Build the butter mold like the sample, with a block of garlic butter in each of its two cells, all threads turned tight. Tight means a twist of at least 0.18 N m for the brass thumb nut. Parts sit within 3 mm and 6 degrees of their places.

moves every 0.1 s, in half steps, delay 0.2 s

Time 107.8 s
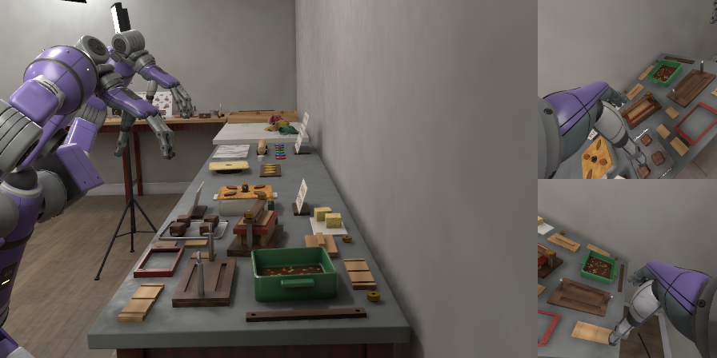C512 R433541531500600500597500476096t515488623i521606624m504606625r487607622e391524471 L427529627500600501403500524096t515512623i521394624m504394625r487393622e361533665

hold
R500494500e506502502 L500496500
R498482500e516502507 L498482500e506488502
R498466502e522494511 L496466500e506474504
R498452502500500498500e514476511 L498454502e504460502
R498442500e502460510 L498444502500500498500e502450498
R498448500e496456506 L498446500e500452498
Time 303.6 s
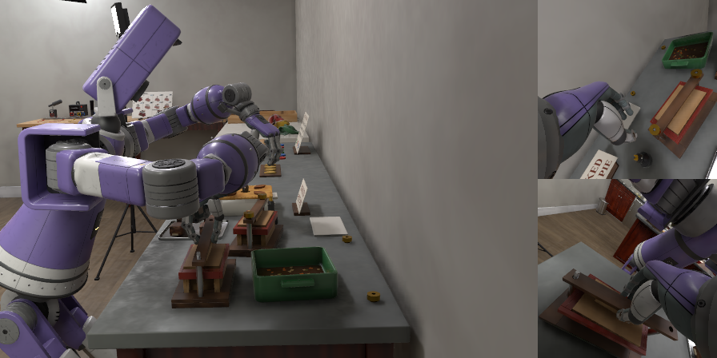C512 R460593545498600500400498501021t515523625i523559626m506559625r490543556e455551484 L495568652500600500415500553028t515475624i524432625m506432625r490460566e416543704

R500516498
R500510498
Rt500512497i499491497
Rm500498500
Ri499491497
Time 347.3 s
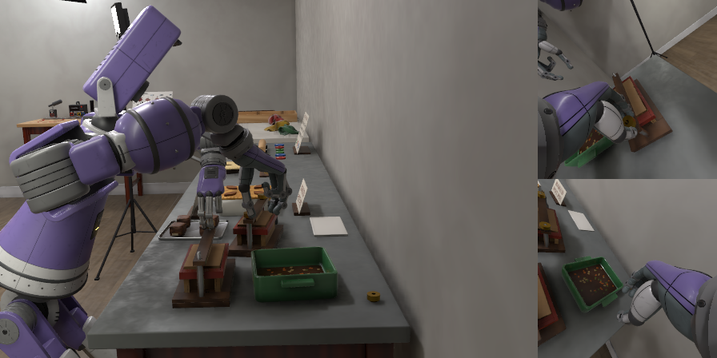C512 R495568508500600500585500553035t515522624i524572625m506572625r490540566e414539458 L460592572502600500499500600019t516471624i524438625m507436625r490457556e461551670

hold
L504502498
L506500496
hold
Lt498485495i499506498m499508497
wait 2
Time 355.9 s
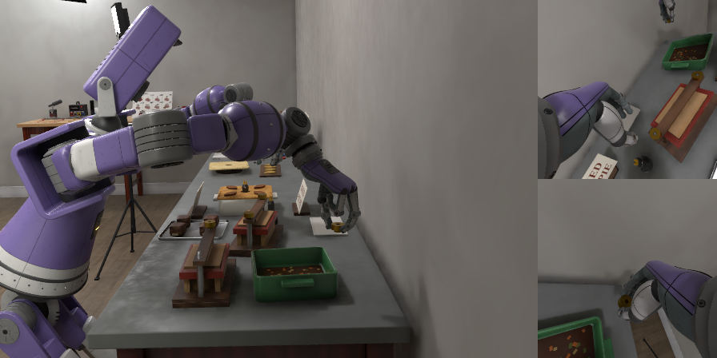C512 R530579518500600500583500444020t515527624i524562626m506563625r490543556e453529485 L496568650500600500415500553036t515479624i524428626m506428626r490460566e418544704

R428500499500492502500
R452500500502494502500
R478502499
R492502500
hold
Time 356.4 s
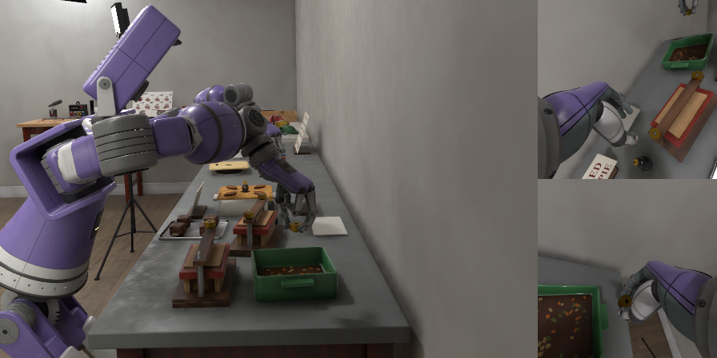C512 R511578518500600500587500450020t515527624i524562626m506563625r490543556e440530472 L496568650500600500415500553036t515479624i524428626m506428626r490460566e418544704

hold
Rt502511498m500495498 B497500500
B486500500
B471501500
B457501500
B445502501
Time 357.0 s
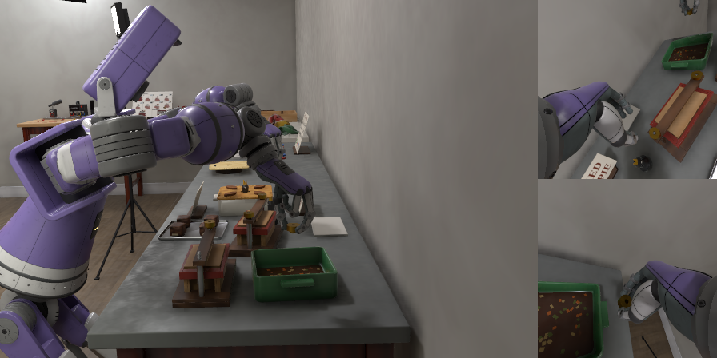C512 R510579518499600500587501450020t515527625i524562626m507563625r490543556e438530472 L495568650500600500415500553036t515479624i524428626m506428626r490460566e416544704

B439502501
B436502501
B440501500
B445501500
B456501500
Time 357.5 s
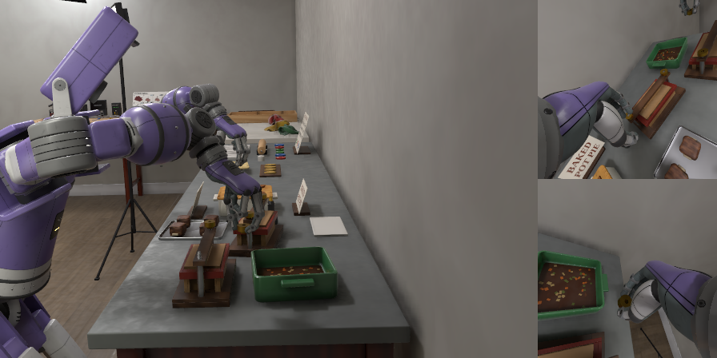C512 R481578519500600500587500450020t516527625i524563626m507563625r490543556e411530473 L467567651500600500415500553036t515479624i524428626m506428626r490460566e389544704

B470501500
B486501500
hold
hold
hold
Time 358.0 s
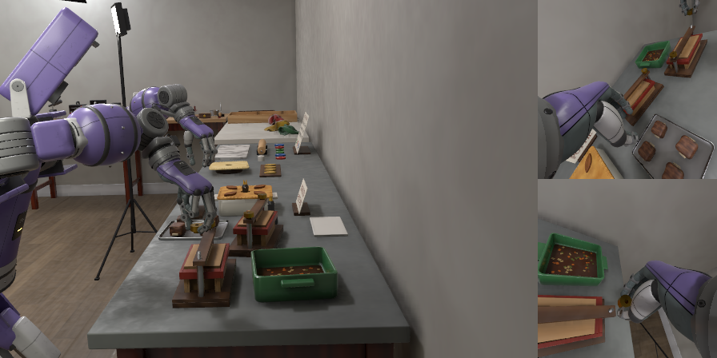C512 R460578519500600500587500450020t516527625i524563626m507563625r490543556e391530473 L446567652501600500415501553036t515479624i524428626m506428626r490460566e369544705

hold
hold
hold
hold
R500528504
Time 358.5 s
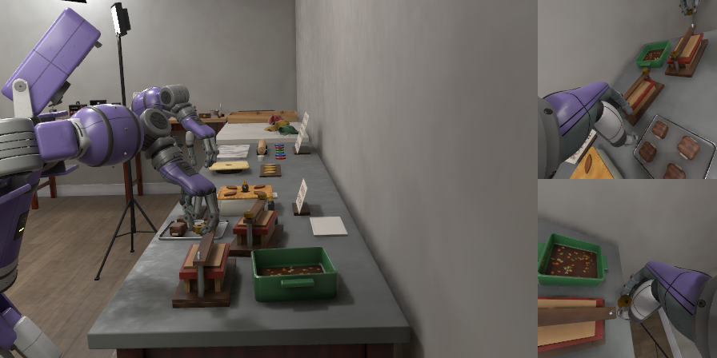C512 R462578519500600500587501450020t516527625i524563626m507563625r490543556e391530473 L447568652500600500415500553036t515479624i524428626m506428626r490460566e369544705

R500552506
R500548506
R500522502
R500508500
R500506500
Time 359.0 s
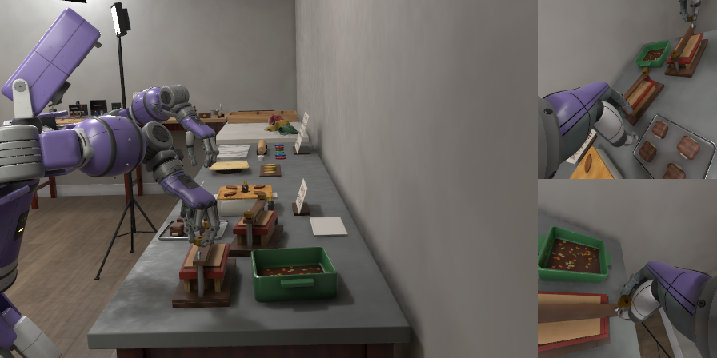C512 R462586520499600500587501450020t516527625i524563626m507563625r490543556e392533473 L447568652500600500415500553036t515479624i524428626m506428626r490460566e369544705

R500502500
hold
hold
hold
R500500500
hold
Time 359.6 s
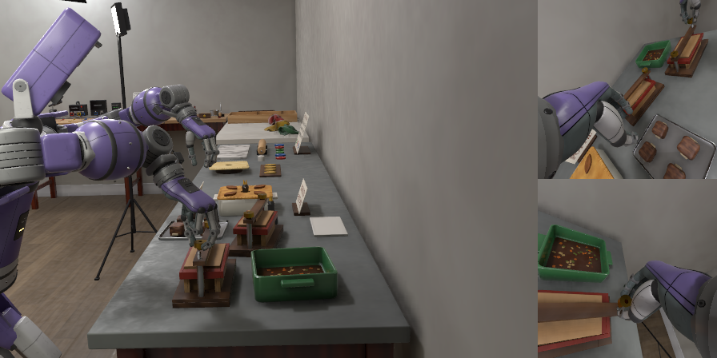C512 R462587520500600500587501450020t516527625i524563626m507563625r490543556e392533473 L447568652500600500415500553036t515479624i524428626m506428626r490460566e369544705

hold
R498502498500500498500
R496506496502500494500
R494508494502500492500
R496506498
R498504502502500498500
hold
R498502498
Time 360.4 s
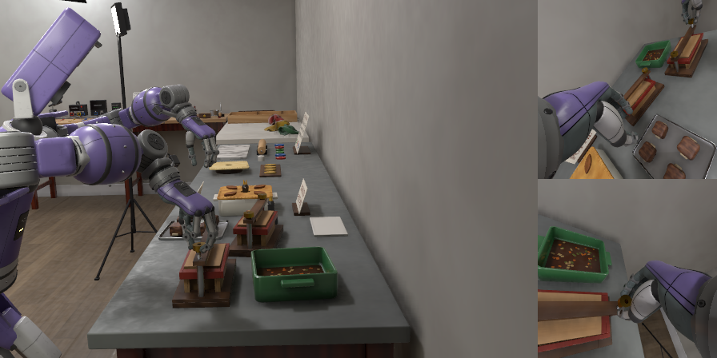C512 R461588519503600501587498450020t516527625i524563626m507563625r490543556e390535472 L447568652500600500415500553036t515479624i524428626m506428626r490460566e369544705

hold
R500502496
R502500498
R504500498
R504500500
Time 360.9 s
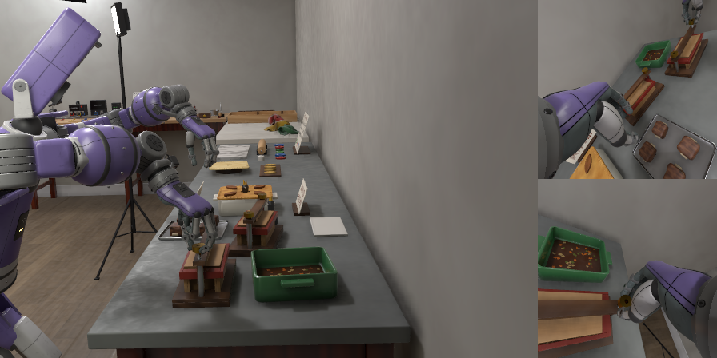C512 R461589519504600502587498450020t516527625i524562626m507563625r490543556e390535471 L447568652500600500415500553036t515479624i524428626m506428626r490460566e369544705

R502502500
R500504500
R500506500
R500508500
R500510500
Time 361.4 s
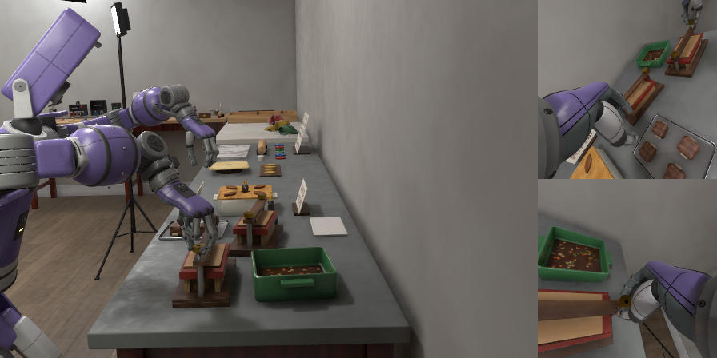C512 R461589519504600502587498450020t516527625i524562626m507562625r490543556e390535471 L447568652500600500415500553036t515479624i524428626m506428626r490460566e369544705

R500510500
R500510498
hold
hold
hold
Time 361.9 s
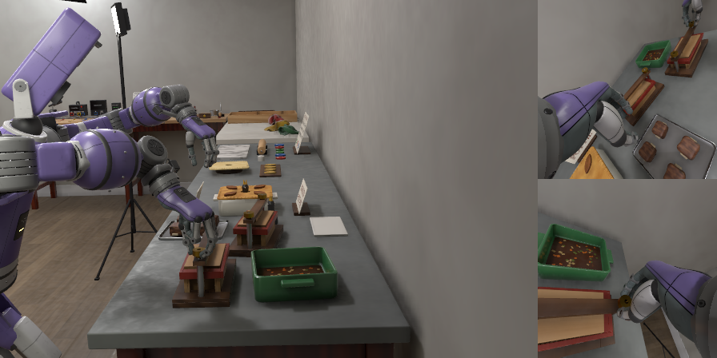C512 R461591519504600502587498450020t516527625i524562626m507562625r490543556e390536471 L447568652500600500415500553036t515479624i524428626m506428626r490460566e369544705

R500502500t501509498i499496499m499497499 L503504480500496500500i500499500m500499500
R500500500t500503500i500499500m500499500 L508508458500490500500
Rt500499500i500501500m500501500 L511512436500486500500
R500498500t500498500i500501500 L511514428500484500500
R500482500t500498500i500502500m500502500e498486502 L511516424500482500500
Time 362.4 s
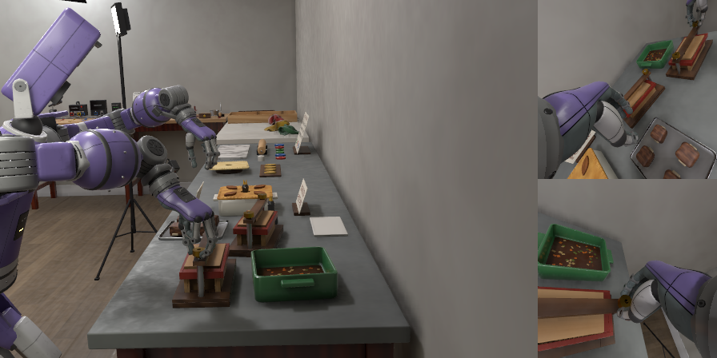C512 R461591520504600502587498450021t516527625i524563626m506563625r490543556e390536471 L448568648500600500413501550037t515479624i524427626m506427626r490460566e371544704

R502468500500498500500t500501500i500499500m500499500 L513516422500482500500
R502472500500490500500t500497500i500503500m500503500 L513514424500482500500
R500488500498478500500t500493500i500509500m500509500r500499504 L511516422500482500500e562490461
R498498500498460500500t500495500r500499505 L511514424500482500500
R498496500500444500500t500497499r500499505 L511514424500484500500
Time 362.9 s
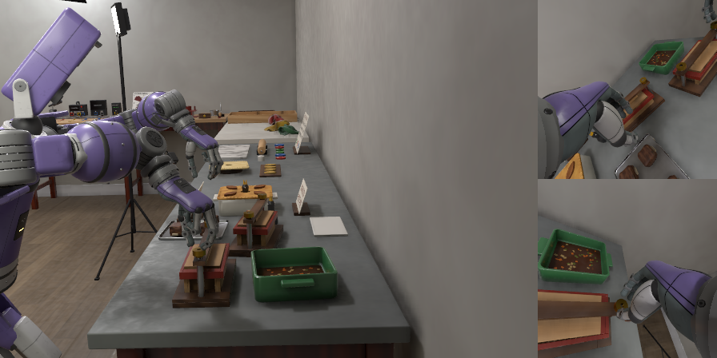C512 R461587519504600502589498454026t516524625i524565626m506565625r490543556e390534471 L451572627500600500406500535037t515479624i524427626m506427626r490460566e386543697

R500494498500436500500t499500499r500499505 L511514424500482500500
R502494498498432500500r500499505e463510478 L513516422500482500500
R500496500498434500500r500499504 L513516422500482500500
R500494500498434500500 L513516424502482500500
R500496500498434500500 L513516426502482500500e551492426
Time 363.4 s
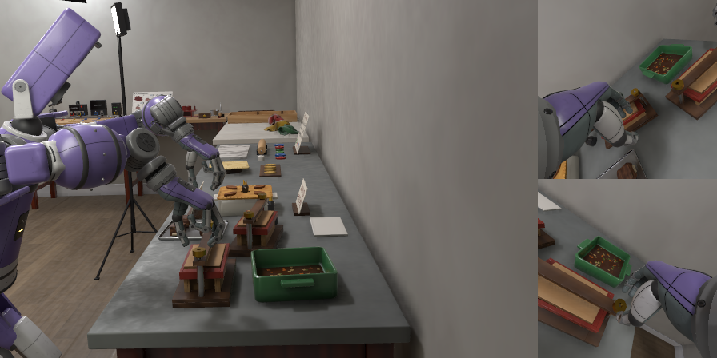C512 R461586519502600502600498498038t515520624i524573626m506573625r490541564e381537465 L454576609500600500402500521037t515479624i524427626m506427626r490460566e402541684

R500496500498434500500 L513514424500482500500e545490426
R500494500498434500500 L513514424500484500500
R502494500498434500500 L513514422500484498500
R500496500498432502500 L511516422500482500500
R500496500498434500500e529500513 L511516426500482500500
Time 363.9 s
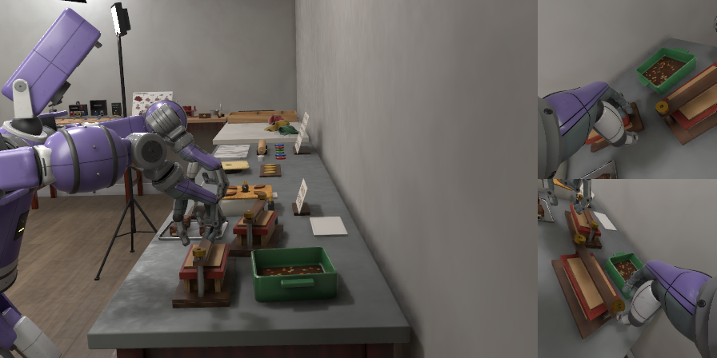C512 R461584520501600501581498558038t515520624i524573626m506573625r490540566e379539464 L458580588500600500400500504037t515479624i524427626m506427626r490460566e415539665

R500498500500440500500 L511516438500486500500
R500500502500448500500 L508516452500488498500
R500504502498466500500 L505512474
R500506502 L500508490
R500506500 L500506500
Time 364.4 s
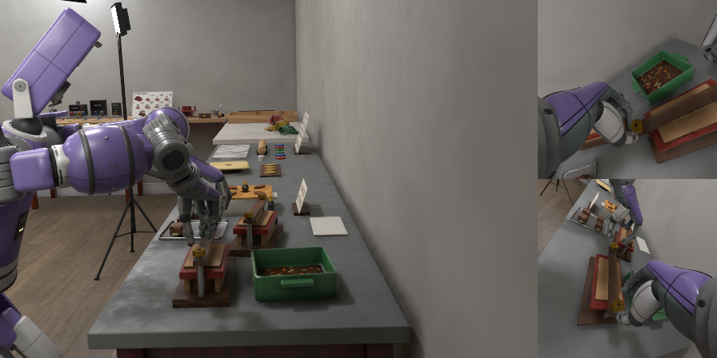C512 R461584520500600501542499591038t515520624i524573626m506573625r490540566e385540467 L461584572500600500400500490037t515479624i524427626m506427626r490460566e422541645

R500506500
R500504500
hold
L500500500
hold
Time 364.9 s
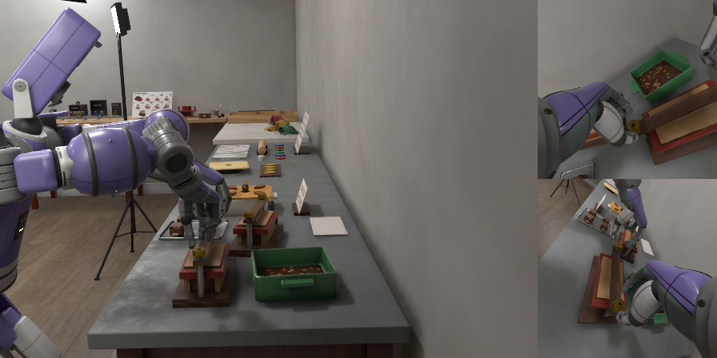C512 R461585520500600500540500592038t515520624i524573626m506573625r490540566e387540468 L461585572500600500400500490037t515479624i524427626m506427626r490460566e422541644

hold
R500512500 L502512498
R500524498 L502524496
R500532498 L502530496
R502526500 L500524498e500506502
R500516500 L500516500
R500506500
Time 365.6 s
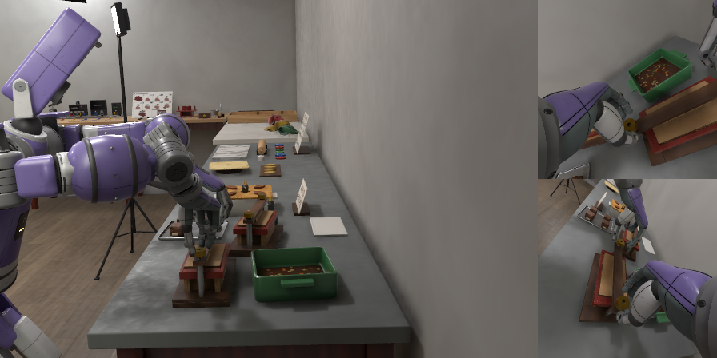C512 R461590519500600500540500592038t515520624i524573626m506573625r490540566e387542468 L461590571500600500400500491037t515479624i524427626m506427626r490460566e422544643

hold
Rt500502500i499495499m500497500 Lt500497500i500504500m500504500
Rt500508500i499493499m500491500 Lt500491500i500506500m500506500
Rt500511500m500493500 Lt500493500i500506500
Ri500496500m500495500 Li500506500m500506500
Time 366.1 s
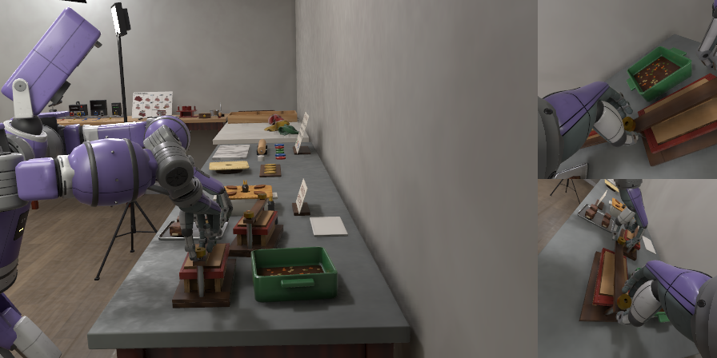C512 R461591519500600500540500592037t515520624i524572626m506573625r490540566e387543468 L461591571500600500400500491036t515479624i524428626m506428626r490460566e422544643

Rt500503500i500496500m500496500 Lt500500499i500501500m500501500
Rt500498500 Lt500496499i499502499m500502499r500500499
Rt500502499i500499500m500499499 Lt501491498i499503499m500503498r500500497
Rt501508498i500498499m500498498r500500499 Lt501488497i499505498m500505497
Rt501514497i499497499m500496498r500500497 Lr500500497
Ri499496499 Lt501488497i500504499m500506498r500500497
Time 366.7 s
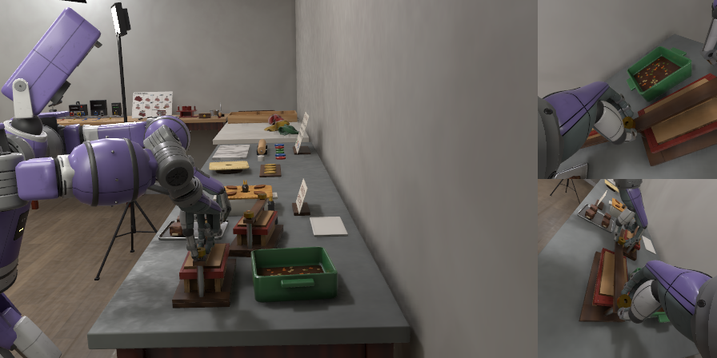C512 R461591520500600500540500592022t515527624i524565625m506564626r490540566e387543468 L461591571500600500400500491022t515472624i523435625m506435625r490460565e422544643

Ri499495499m500495499r500500497 Lr500500497
Rt502512497i499494498m499494498r500500497 Lr500500497
Lr500500497
Rr500500497
Rm500495498r500501497 Lr500499497
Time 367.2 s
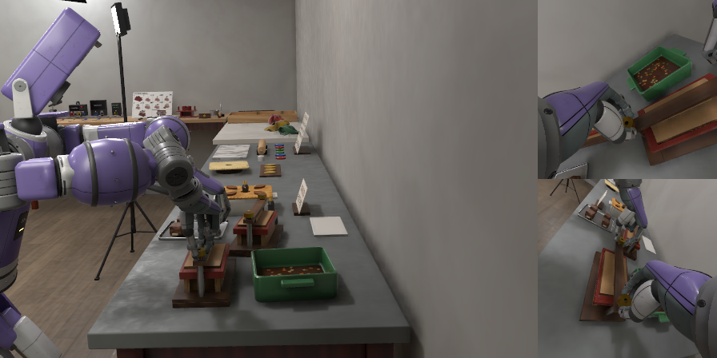C512 R461591519500600500540500592020t515530624i523565625m506563625r490540562e387543468 L461591571500600500400500491019t515471624i524438624m506435625r490460560e422544643

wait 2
Rr500501498 Lr500499499
R502500502
hold
Ri500495499r499501499
hold
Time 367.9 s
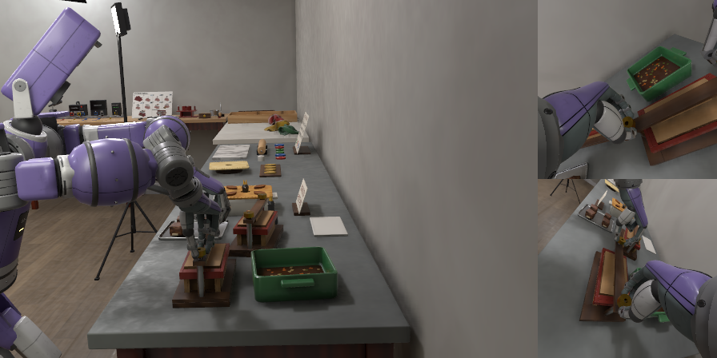C512 R461591519500600500540500592019t515530624i523565625m506563625r490542556e387543468 L461591571500600500400500491019t515471624i524438624m506435625r490458556e422544643

hold
R502500500500538502500 L502500500498536500500
R502500500500576502500e461486478 L502500500498574500500
R500500502502592500500 L500498502498592500500
R500500502502592498500 L500498502500594500500
R500500502500592500500 L500500500498592500500e484506549
R502500502500594500500 L502500500498596500500
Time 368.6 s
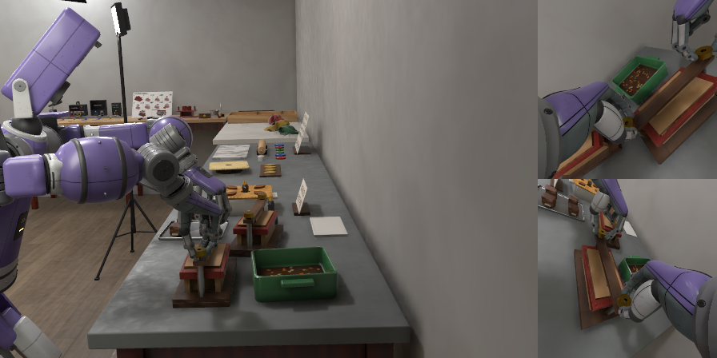C512 R461591519499600500573501568019t515530624i524565625m506563625r489543556e381541465 L461591571500600500405500530019t517470624i524438624m506436625r490458556e420546652

R502500502500596500500 L502498500498596500500e495508514
R502500502500600498500 L502498498498600500500t498489497m500504499r499499500
R504500502498600498500 L502498498498600500500
R504500500498600500500 L502498496498600502500
R502500500500608500500e578478561 L502498496498608502500
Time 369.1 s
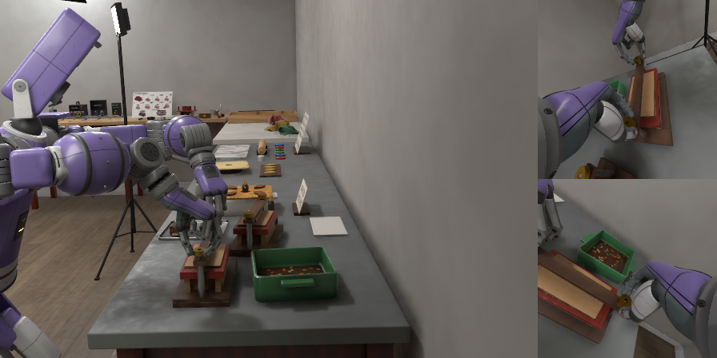C512 R461591519500600501600500491019t514529624i524565625m506563625r489543556e384538467 L461591572500600501459499591019t517471624i524438624m506436625r490458556e418548659

R502500500500606500500t502509498i499496499m500497499 L500498496498606500500t498492498i499501500m500503499
R502498500498572500500t501503500i500499500m500499500e552480552 L498498494498572500500t499498500i500501500m500501500
R500500502498520502500t500499500i500501500m500501500 L496498494500522502500t500501500i500499500m500499500
R498500502500458502500t501498500 L496498496500458500500t500501500i500498500m500498500e492498544
R498500500500412502500t501498500i500502500m500501500 L498500498502412500500t499500499i500497500m500497500
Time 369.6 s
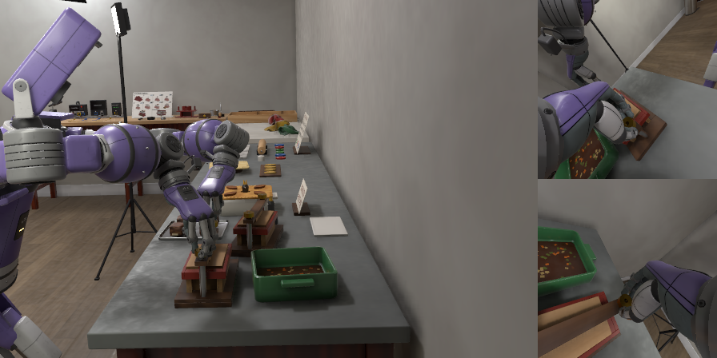C512 R462591519501600501563500422020t513530624i524565625m506564625r489543556e400533480 L462591572500600500537500593019t517471624i523438625m506436625r489457556e422553642

R498500500500394500500t500497500i500502500m500502500 L498500502500394500500t500500499i500497500m500496500
R498500500500400500500t500495500i500505500m500505500r500499502 L496498500498400500500t499503499i500495500m500495500r500501502e481470565
R500500500500402500500t501496500i500505500m500506500r500499505 L498500500498402502500t499503500i500495500r500501505
R500500502500402500500i500503500m500505499e449514470 L498500500498404502500i500495500e491474524
R500500500500406500500i500499500m500502500r501499505 L498502500500406502500i500497501r501501505e500510500
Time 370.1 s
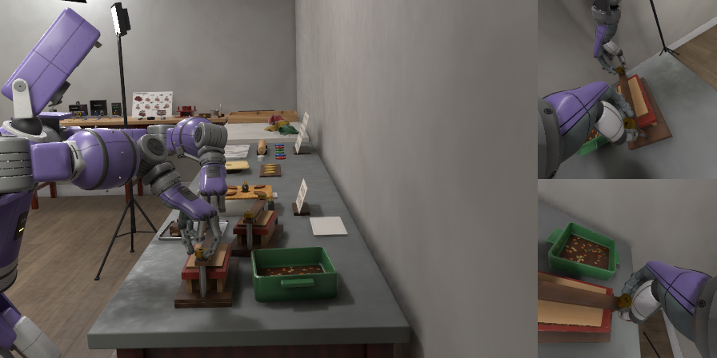C512 R461591519500600500596500473028t513526624i524569625m506568626r489543556e387537469 L461591571501600501477499597027t517475624i523435625m506432625r489457556e419550657

R500500498502408500500t501499500i500498500r501499505 L502500500500408500500t499500500r501501505
R500502498502410500500t501501500i500499500r501499505 L502500500500408500500t499499500i500498500m500499500r501502505
R502500498502408500500t501505500i500495500m500495500r500499504 L502500500500406500500t499495500i500505500
R502500500500408500500 L500500500502406500500
R502500502500412500500t500505500i500495500m500495500 L502500500502412500500t500496500i500504500
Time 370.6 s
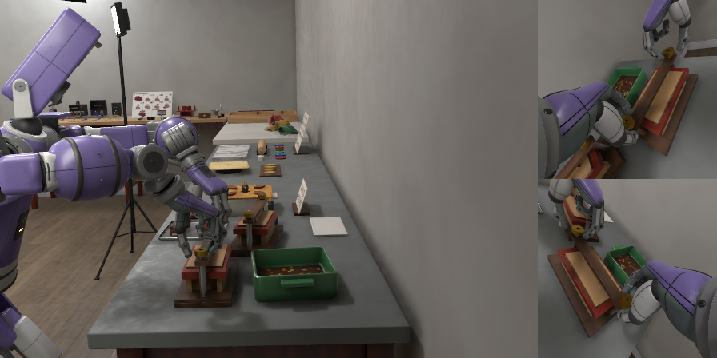C512 R461591520500600500585500553033t515523624i524571625m506572625r490541564e380540464 L461591571500600500413500549033t515477624i523429625m506429625r490459565e419548656

R500502502500442500500t500504500i500495500m500495500 L502500500502442500500t500496500i500499500
R498500502500480500500t499500500i500498500m500498500 L500500502500480500500
R498500500500532500500t500504499i499498499m500498499r500500499 L498500504500532500500t500497500i500499500
R498500500500572500500t501509497i499497499m500497498r500500497 L498500502500572500500i500503500m500502500
R498500500500590500500t502513496i499496498m500495497 L498500500500592500500t500495498i499506499m500504499r500499498
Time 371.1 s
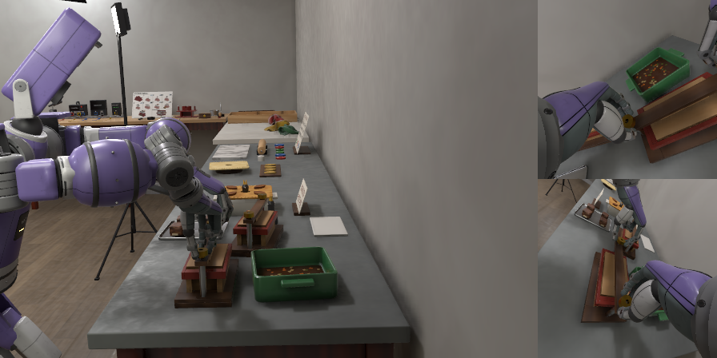C512 R462591520500600500543500590022t515528625i524564626m506566626r490540566e387543468 L462591571500600500400500493026t515471624i524431626m506428625r490460566e422547644

R500500502500592500500t502511497i499495499m500494498r500500497e474482489 L500500500498594500500t501491497i499508498m500505498r500500497e484508555
R500500502500590500500i499494498m500492497r500500497 L500500500498592500500t501491497m500505498
R500498500498594498500m500492498 L500498500498596500500t501492498i499507499r500500497e489500532
R500498500500598498500r500500497 L500498498498596500500r500500497
R500498500500600500500m500493498r500500497 L500498498498598500500m500504500
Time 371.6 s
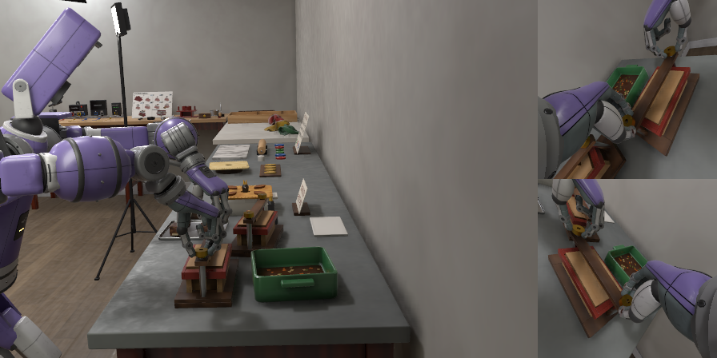C512 R461591520499600500592501540020t515530624i524564625m506567625r490540562e380540464 L461591572500600501421499561020t515467623i524434625m506431624r490460564e419549658

R500498500500604500500e560474541 L500498498498602500500t501490497r500500497
R500498500500604500500r500501497 L500498498498604500500t501489497
R500498500500610500500 L500498498500610500500
R500498500498600500500t501507498i499497499m500496498r500500499e571486563 L498498496500602500500t500493498i500503499m500502499
R498498502498564500500t500501500i500499500m500499500r500499501 L496498496498566500500t500499500i500501500m500501500r500500501
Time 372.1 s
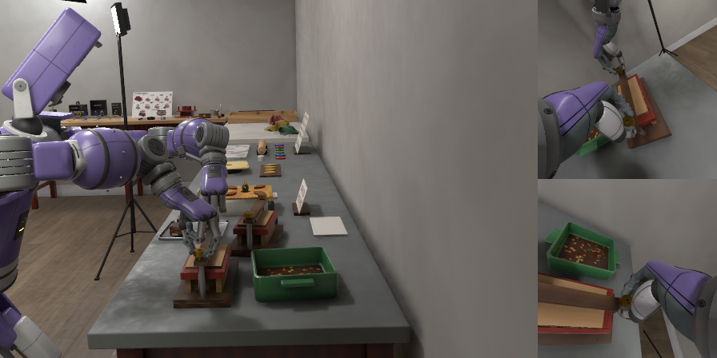C512 R461591520500600501589500454020t515530624i524564625m506566625r490540558e391535472 L462591572500600500496500600020t516469624i523435626m506433625r490460559e420554653

R498498502500510502500t500499500i500501500m500501500r500499502 L496498498500510500500t499500500i500499500m500499500
R498498502500448502500t501498500i500502500m500501500 L496498498502446498500t499500500i500498500m500497500e490496556
R498500500500406502500t501498500i500502500m500502500 L498500500504406500500t499501499i500497500m500496500
R498500500500392500500t500497500i500503500m500502500 L496500502500394500500t500501499i500496500m500496500
R498502500500394500500t500496500i500503500m500503500r500500501e426520445 L498502500500394500500t500502499i500496500e488494548
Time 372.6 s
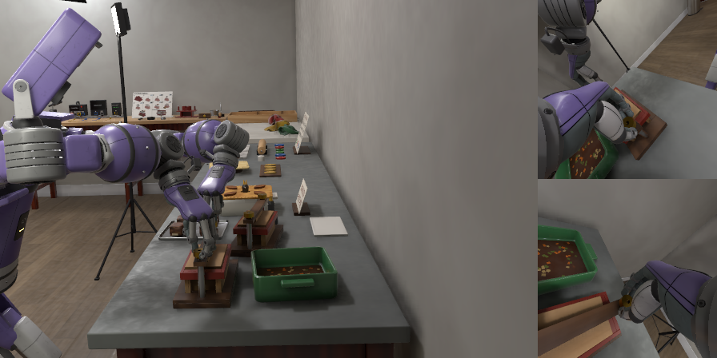C512 R462591520500600500570500429023t515529624i524565625m506568626r490540559e398534478 L462591571500600500527500596023t515472624i523435625m506432625r490460560e422554645

R500500500502396500500t500496500i500503500r500500504 L498500500500398500500t500504500i500496500m500500501r500500502e488466540
R500500500502400500500i500503500r500500505 L500500500498402500500t500504501i500498500r500500504e495480518
R500502498502400500500r500500505 L498502502498402500500r500500505e502508496
R500498498502406498500 L500500498498406500500t500502501
R502500498502408500500t500502501i500498501m500497500r500500502 L502500500500406500500t500498500i500503500r500500503
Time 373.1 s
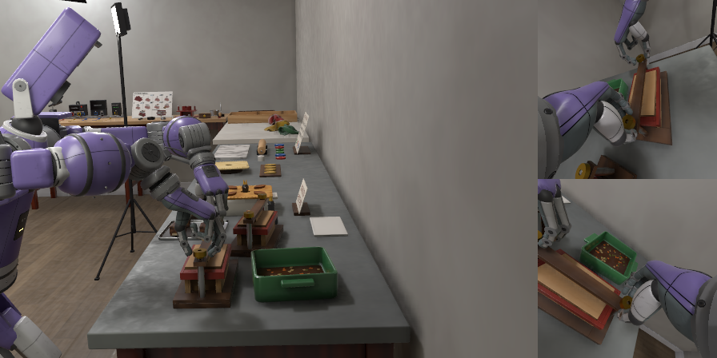C512 R461591520499600500600501504031t515524624i524569625m506571626r490540561e382539465 L461591571500600501448499585030t515474623i523430626m506429625r490460561e418549659

R502500498500408500500t500504501i500496501m500495500 L502500500502406500500t500495500i500505500
R502500500500406500500t500504500i500496500m500495500r500500501 L502500500502404500500i500505500
R500500502502424498500t500506500i500494500m500494500 L502500500502424500500t500496500i500500499
R500498502502454500500t500503499i500498499m500499499 L500500500500454500500t500496500
R500498502500482500500t499508498i500497499m500498499r500500499 L500500502500482500500t500497499i499504499m500503499r500500499
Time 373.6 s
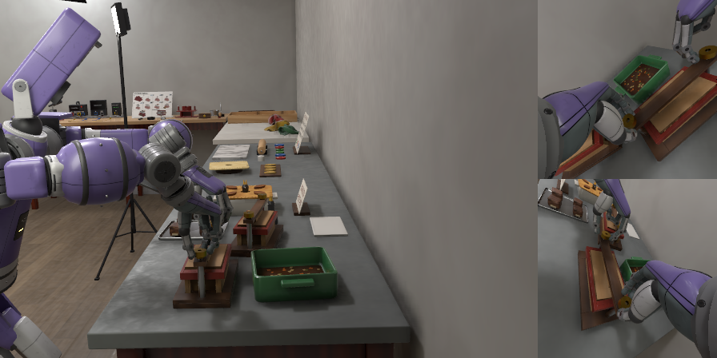C512 R461591519500600499559501581026t515526625i524567626m506567626r490540566e384542466 L461591571500600500401500511027t515473624i524432626m506429626r490460566e421551648

Rt499512496i499496498m500498498r500500497 Lt500494498i499507499m500505498r500500497
Rt500514496i499495498m500496498 Lt501492497i499509499m500506498
Rt500511497i499497499r500500497 Lt500497499i500505499m500502499r500500497
R500500502t500511497r500500497 L498500500r500500497
Rt500506499i500499500m500498500r500500499 Lt500499500i500502500r500500499
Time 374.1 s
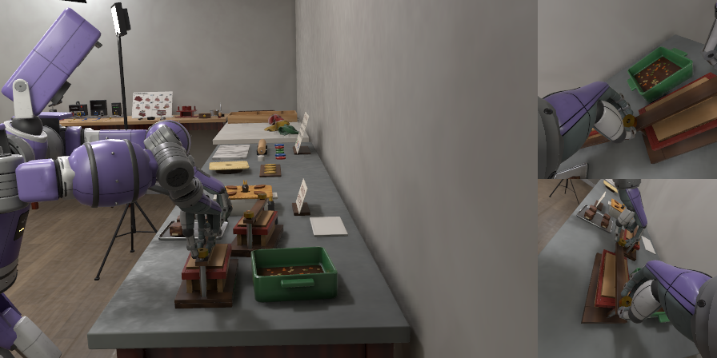C512 R461591520500600501540499592019t516529624i523562624m506565624r490540563e387543468 L462591571500600500400500490021t515469623i524433625m506433624r490460564e422551643

Rt500501500i501500500m500500501r500500501 Lt500499500i499500500m500501500r500500501
Rt500499500i500501500m500501500r500500502 Lt500501500i499499500m500499500r500500502
Rt500499500i500502500m500502500 Lt500502500i499499500m500498500
Rt500498499i500503500m500503499 Lt500503500i500498500m500497500
Rt500498500i500504500m500504500
Rt500498500m500502500
Rm500501500 Lm500501500
